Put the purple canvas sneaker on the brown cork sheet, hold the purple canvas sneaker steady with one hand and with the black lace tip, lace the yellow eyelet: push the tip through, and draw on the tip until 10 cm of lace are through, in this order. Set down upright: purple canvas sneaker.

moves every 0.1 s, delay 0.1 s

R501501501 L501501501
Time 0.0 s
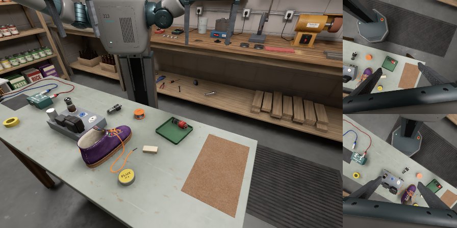C538 R409540427500600500600500493128e328485437 L530543403500600500600500492128e573473480

B500502498
B500509493
B499518487
B499528481
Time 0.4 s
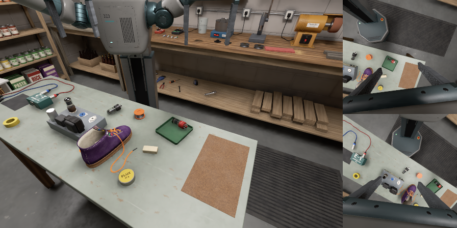C538 R409540427500600500600500490128e330485439 L530542400501600500600499490128e575473477

B499536475
B498544468
B497551463
B498557459
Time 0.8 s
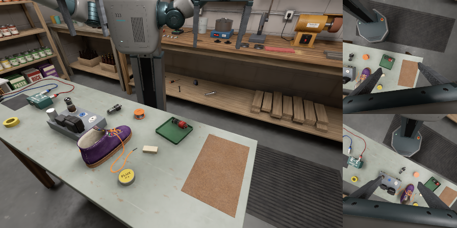C538 R420540429500600500598500482128e339486447 L538543391500600500598500481128e586472461

R497502499 B501560457
B502563454
B502566453
B501567452
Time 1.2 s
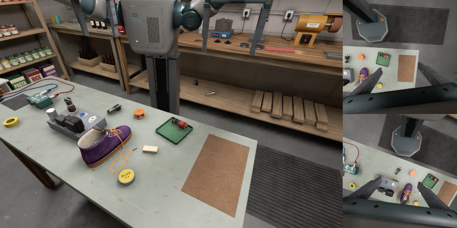C538 R432540428500600500595500468128e355487458 L543543374500600500595500468128e601471437

B501567452
B501565453
B501563455
B500559457
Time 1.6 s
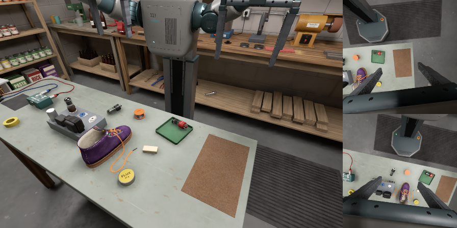C538 R446540426500600500589500455128e373486467 L548543357500600500589500455128e614471411

B500553461
B500547466
B499540471
B499532476
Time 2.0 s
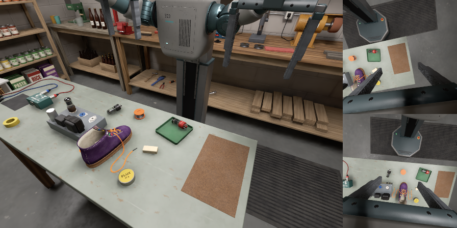C538 R455540423500600501584500446128e387487472 L550543344500600500584500445128e621471390

L499500503 B499523483
B500515490
hold
hold
